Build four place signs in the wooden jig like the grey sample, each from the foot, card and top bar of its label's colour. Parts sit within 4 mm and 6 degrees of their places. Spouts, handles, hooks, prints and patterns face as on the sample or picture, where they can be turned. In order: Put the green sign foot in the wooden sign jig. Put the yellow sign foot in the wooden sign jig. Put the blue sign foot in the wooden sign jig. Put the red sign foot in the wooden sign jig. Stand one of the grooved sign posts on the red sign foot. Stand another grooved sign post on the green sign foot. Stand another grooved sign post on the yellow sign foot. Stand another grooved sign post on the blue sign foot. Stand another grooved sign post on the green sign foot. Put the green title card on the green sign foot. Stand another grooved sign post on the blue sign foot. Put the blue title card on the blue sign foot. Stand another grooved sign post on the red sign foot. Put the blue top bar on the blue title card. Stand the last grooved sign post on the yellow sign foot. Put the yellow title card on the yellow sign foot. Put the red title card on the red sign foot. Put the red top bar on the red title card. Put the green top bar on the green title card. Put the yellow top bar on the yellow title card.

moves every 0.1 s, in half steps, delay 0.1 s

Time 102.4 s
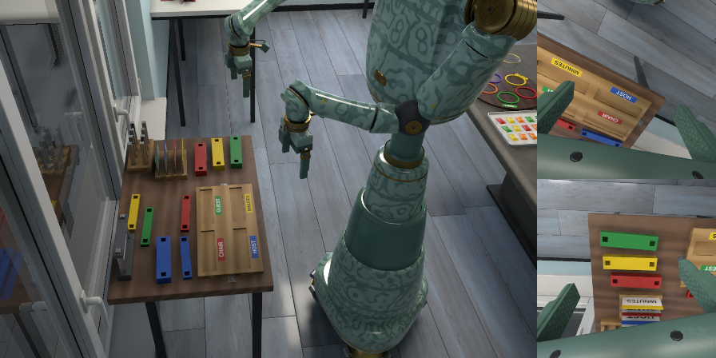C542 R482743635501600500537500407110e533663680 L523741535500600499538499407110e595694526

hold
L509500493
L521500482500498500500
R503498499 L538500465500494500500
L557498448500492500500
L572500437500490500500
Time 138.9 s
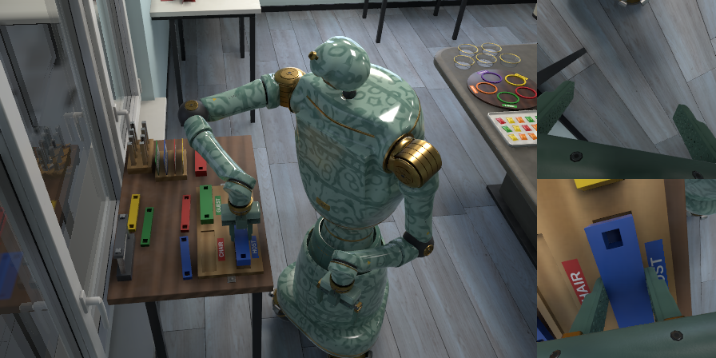C542 R486805522500600500599500510039e449734583 L558840481500600499578499438110e618801518

R500522500
R500520500498500499500
R502512501
hold
hold
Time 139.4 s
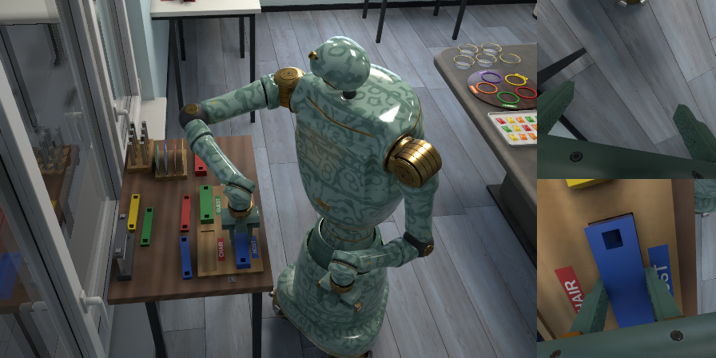C542 R486809522500600499599500510039e449737583 L558840481500600499578499438110e618801518

R502500501498500499513
hold
hold
R500500500499500502500
hold
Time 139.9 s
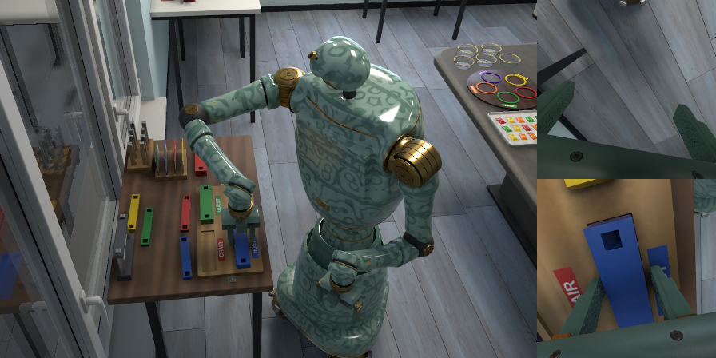C542 R486810522500600498599500510052e449737583 L558840481501600499578499438110e618801518

hold
R500482500
R498464506
R489450524
R479448548
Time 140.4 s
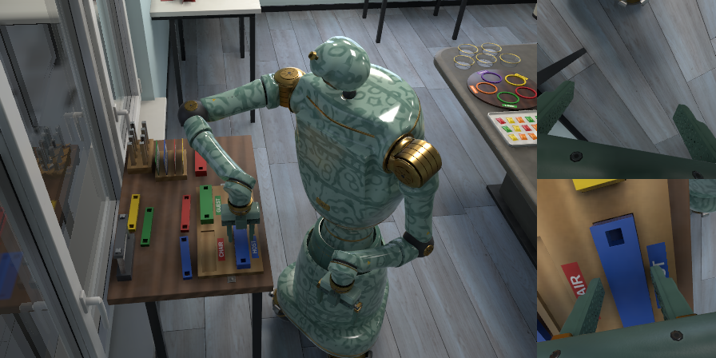C542 R485803524500600498599500510052e447732586 L558840481500600499578499438110e618801518

R466462571
R457480589
R454490594
R452496598503500499503
R452500598
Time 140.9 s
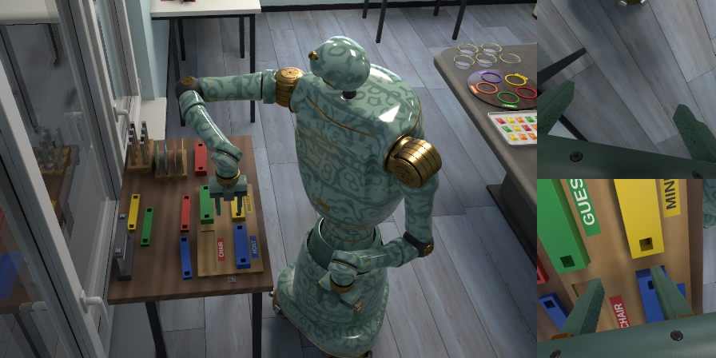C542 R473797547501600498599500510055e444728614 L558840481500600499578499438110e618801518

R452500598
R453500600
R456500599
R456500599
R458500600504502501500
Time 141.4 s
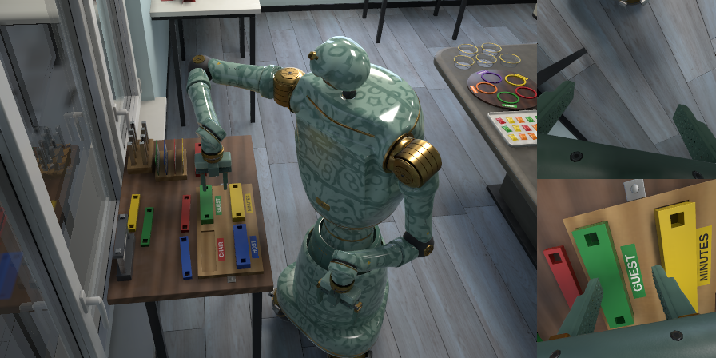C542 R461797574501600498599499510055e453728646 L558840481500600499578499438110e618801518

R462500599
R465500602
R467500603
R469498604
R473500605502500501500
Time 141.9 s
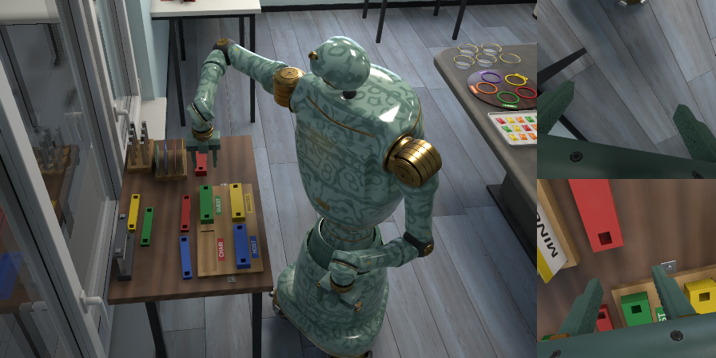C542 R451797602501600499600499509055e473725670 L558840481500600499578499438110e618801518

R475502604e575498550
R478504596e570502542
R481510582502500501500e555500530
R487518555e531502515
R495524526
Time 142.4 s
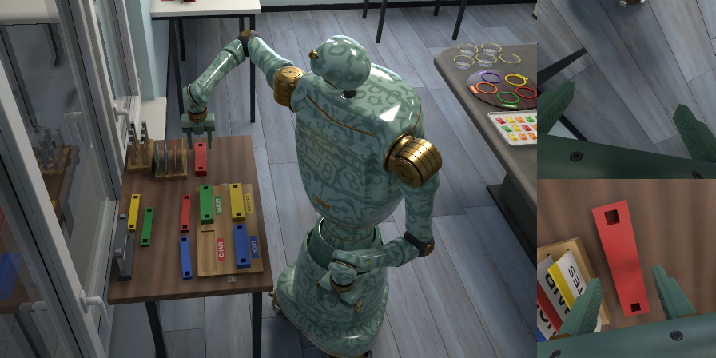C542 R446799625501600499600499510055e489725680 L558840481500600499578499438110e619801518

R498516506
R499506502
hold
hold
R501510498
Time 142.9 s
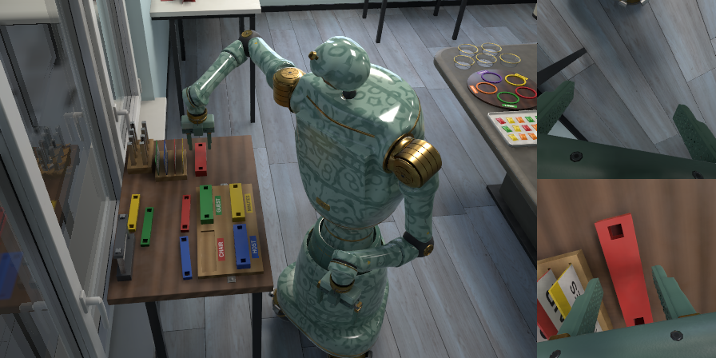C542 R445802626501600500600499510055e489725680 L558840481500600499578499438110e618801518

R501522496
R501532498
R500536500
R502530501
R503522499
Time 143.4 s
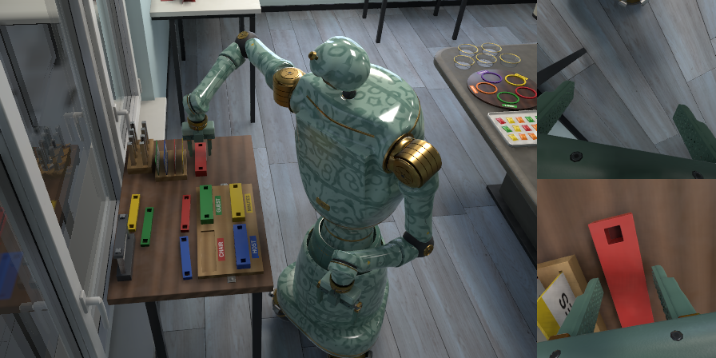C542 R445810626501600500600499510055e486726679 L558840481501600499578499438110e618801518

R500512500
hold
hold
R500498500500500500460
R500498500500500500460
